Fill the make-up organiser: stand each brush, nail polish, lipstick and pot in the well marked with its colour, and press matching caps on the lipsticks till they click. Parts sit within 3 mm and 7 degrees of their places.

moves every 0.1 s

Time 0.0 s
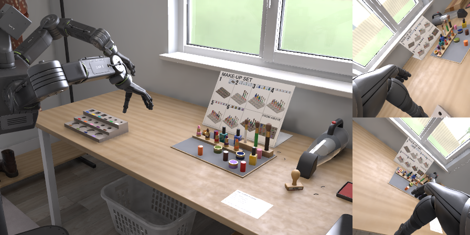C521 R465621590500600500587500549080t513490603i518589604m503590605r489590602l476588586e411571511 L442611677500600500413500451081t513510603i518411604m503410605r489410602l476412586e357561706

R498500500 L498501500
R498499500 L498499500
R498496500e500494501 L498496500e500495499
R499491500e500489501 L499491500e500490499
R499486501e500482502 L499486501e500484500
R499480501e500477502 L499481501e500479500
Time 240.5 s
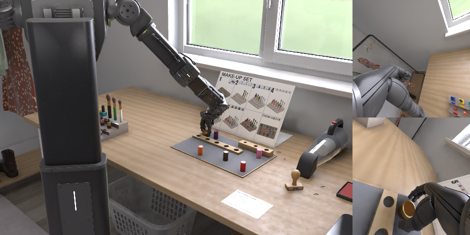C521 R540679669500600500467500594050t513508605i520571606m506571606r492534555l482533550e509589603 L382539710500600500512500401081t513510603i518411604m503410605r489410602l476412586e318488639

hold
Rt500502500i499499500m500497500
R497498497t500505500i499496500m500495500
Rm500495500
R497498497t500504500i500496500m500495500
Rt500504500i500495500m500494500
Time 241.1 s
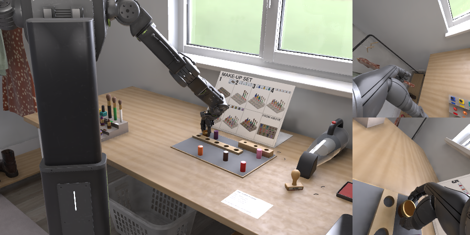C521 R540679669500600500467500594040t513513605i520566606m506565606r492534555l482533550e509589603 L382539710500600500512500401081t513510603i518411604m503410605r489410602l476412586e318488639

Rt500504500i500495500m500494500
Rt500504500i500494500m500494500
Rt500504500i500494500m500499500
Rt499500500i500493500
Rt500504499i500497499m500497499
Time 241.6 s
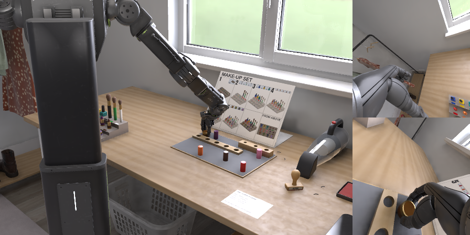C521 R540679669500600500467500594034t513514605i520560606m506561606r492534555l482533550e509589603 L382539710500600500512500401081t513510603i518411604m503410605r489410602l476412586e318488639

Rt500509498i500496498m499494498r500500499l500500499
Rt501512498r500500497l500500498
Rt501509499m500496499
Rl501500498
R497495497t501509499r500500498l501500498
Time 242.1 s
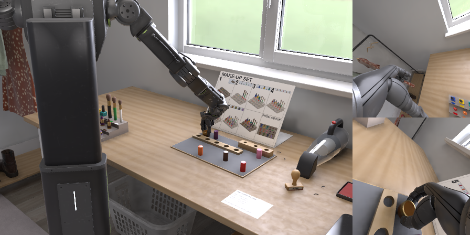C521 R540679669500600500467500594032t513515605i520560605m505560605r492534552l482533548e509589603 L382539710500600500512500401081t513510603i518411604m503410605r489410602l476412586e318488639

R496486497r500500498
R495475497m500495499r500500498l500500498
R488462495500499500500i499495500r499500498l500500498
R478452493500498500500t501510498r499500498e526469471
R465448492500497500500t501511498m500494498r500501498l500501498
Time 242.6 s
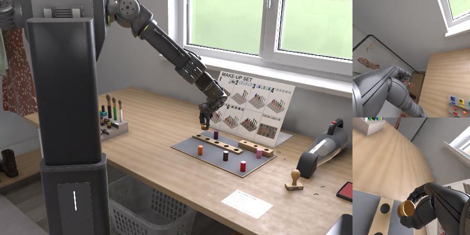C521 R538670669500600500467500594032t513515605i520560606m506560606r492534549l482533545e514583593 L382539710500600500512500401081t513510603i518411604m503410605r489410602l476412586e318488639

R453448491500496501500i499494499
R442452492500495501500
R436455493500495501500t500511498r500501499l500501499
R431460494500494501500
R427465494500494502500
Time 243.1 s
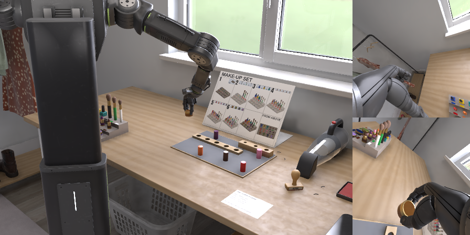C521 R519652667501600500461500592032t513515604i520560606m506560605r492535548l482535543e525563584 L382539710500600500512500401081t513510603i518411604m503410605r489410602l476412586e318488639

R425470495500493502500
R425474497500494501500
R424477499500494501500
R424479501500494501500
R423482503500493501500
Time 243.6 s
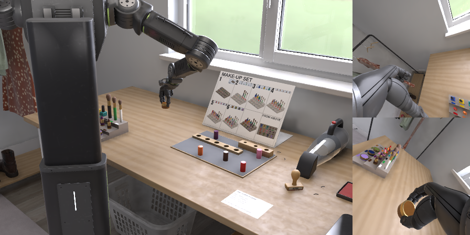C521 R488641667500600500453500588032t513515604i520560606m506560605r492536547l482535543e523566581 L382539710500600500512500401081t513510603i518411604m503410605r489410602l476412586e318488639

R424485504500493500500
R424488505500493500500
R424490506500493500500
R423493507500492501500
R423495508501492501500
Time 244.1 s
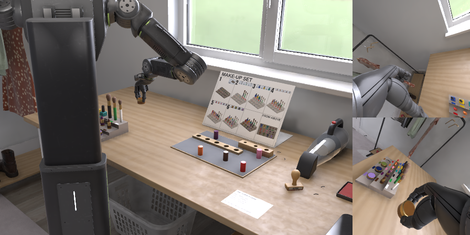C521 R460637670500600500445500584032t513515604i520560606m506560605r492536547l482535543e514582586 L382539710500600500512500401081t513510603i518411604m503410605r489410602l476412586e319488639

R423498509501492501500e459546537
R423500510500493500500
R423502512500493500500
R423504513500493500500
R424507515500492500500
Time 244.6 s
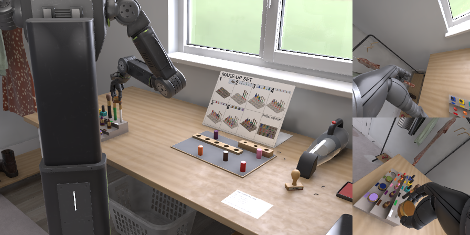C521 R434637674500600500439501579032t513515604i520560606m506560605r492536547l482535543e496599598 L382539710500600500512500401081t513510603i518411604m503410605r489410602l476412586e319488639

R425510516500492501500
R427513518501493501500
R428517519500493501500
R430521521501494500500
R431524522500494500500e450501543
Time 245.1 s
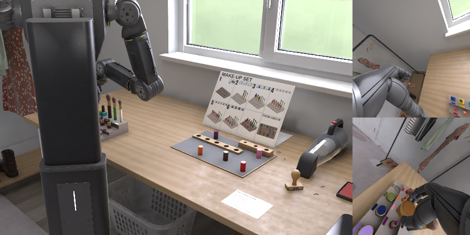C521 R403643683500600500431501572032t513515604i520560606m506560605r492536547l482535543e474607612 L382539710500600500512500401081t513510603i518411604m503410605r489410602l476412586e319488639

R434529524501494500500e459493551
R438533526500495501500e462487555
R444540529501495501500
R451545530500496501500
R459550528501496500500
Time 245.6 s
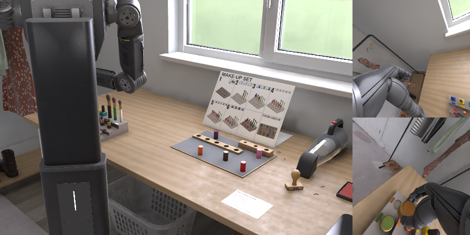C521 R380657694500600499426501567032t513515604i520560606m506559605r492536547l482535543e456604629 L382539710500600500512500401081t513510603i518411604m503410605r489410602l476412586e319488639

R467552524500497501500e450476537
R478549516e458474534
R489542510500499501500e467476530
R498528504e479482521
R502516501e489489514
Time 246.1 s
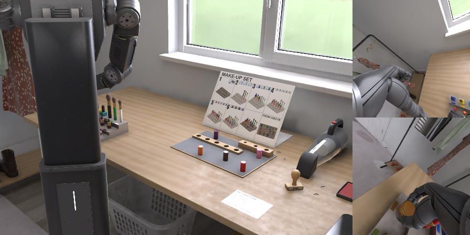C521 R373673701500600499424501565032t513515604i520560606m506559605r492536547l482535543e440596639 L381539710500600500512500401081t513510603i518411604m503410605r489410602l476412586e319488639

R502506499501501500500
hold
hold
hold
hold
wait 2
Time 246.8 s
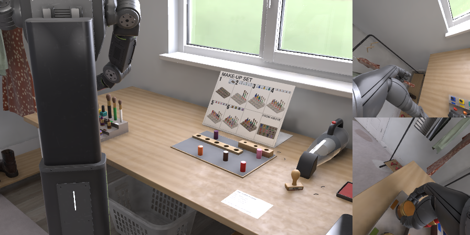C521 R373675701500600500424500565032t513515604i520560606m506559605r492536547l482535543e438596640 L381539710500600500512500401081t513510603i518411604m503410605r489410602l476412586e319488639

R500501497e499493510
R500502497e498491511
R500503497e497491512
R500503496e497492510
R500504496e496492509
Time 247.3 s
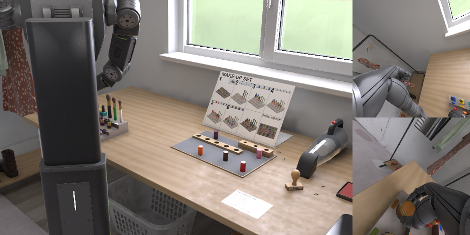C521 R373676701500600500424500565032t513515604i520560606m506559605r492536547l482535543e438594642 L382539710500600500512500401081t513510603i518411604m503410605r489410602l476412586e319488639

R500504496e495492509
R500503496
R500503495
hold
R501500495
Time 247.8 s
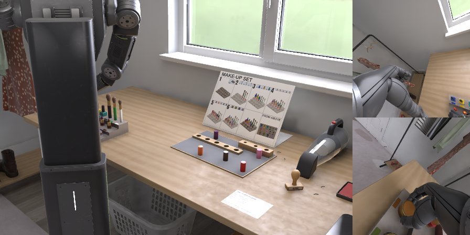C521 R373678701500600500424500565032t513515604i520560606m506559605r492536547l482535543e436593643 L382539710500600500512500401081t513510603i518411604m503410605r489410602l476412586e319488639

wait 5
R501498495
hold
hold
R501498495t500506499i500497499m500497499
Rt500501500i500499500m500499500
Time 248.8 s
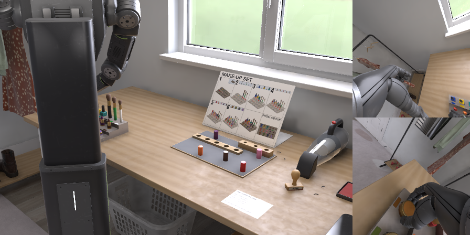C521 R373678701500600500424500565032t513515604i520560606m506560605r492536547l482535543e436593643 L382539710500600500512500401081t513510603i518411604m503410605r489410602l476412586e319488639

R501499495t500499500i500501500m500501500
Rt500499500i500502500m500502500
Rt500498500i500503500m500502500
Rt500497500i500503500m500503500
Rt500493500i500510500m500510500r500500501l500500501
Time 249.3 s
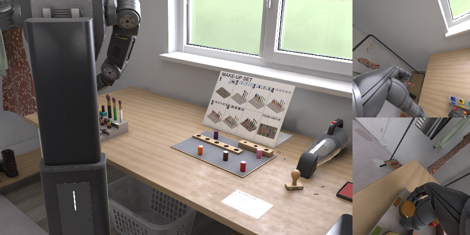C521 R373679701500600500424500565039t513511605i520563606m506563605r492536547l482535543e435593643 L382539710500600500512500401081t513510603i518411604m503410605r489410602l476412586e319488639

Rt500496500i500510499m500511499r500499505l500498505
Ri499509499m499510499l500499503
R500497495i500501500m499505500r500499503
Ri500498500m500499500r500500502l500500501
Rm500497500
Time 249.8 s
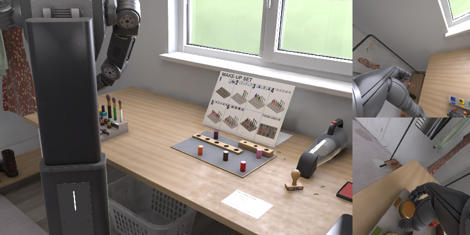C521 R373678701500600500424500565051t513508605i520571605m505573605r492534553l482533547e435593643 L382539710500600500512500401081t513510603i518411604m503410605r489410602l476412586e319488639

Rm500497500r500500502
Rm500498500r500499503l501499503
Re499499500
Re496501497
R500498495e494502494
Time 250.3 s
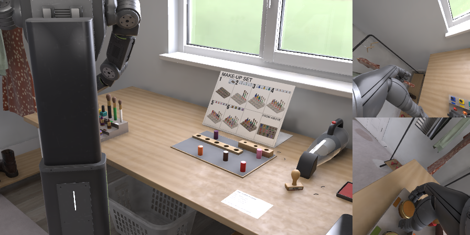C521 R373678701500600500424500565049t513508605i520570605m505570605r492533556l482532550e435593642 L382539710500600500512500401081t513510603i518411604m503410605r489410602l476412586e319488639

Re494503493
R500491496
R500481497500500500500
R502472496e528508501
R507467493e536509501
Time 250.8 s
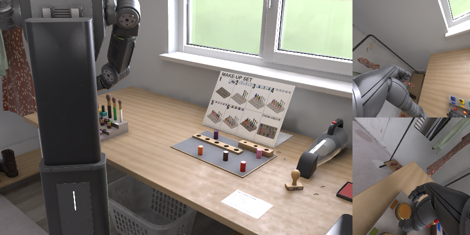C521 R373674701500600500424500565049t513508605i520570605m505570605r492533556l482532550e437597638 L381539710500600500512500401081t513510603i518411604m503410605r489410602l476412586e319488639

R517468484500503500500e546513493
R531471475500508500500
R544476466500513500500
R554481461500516500500
R559485458499519500500
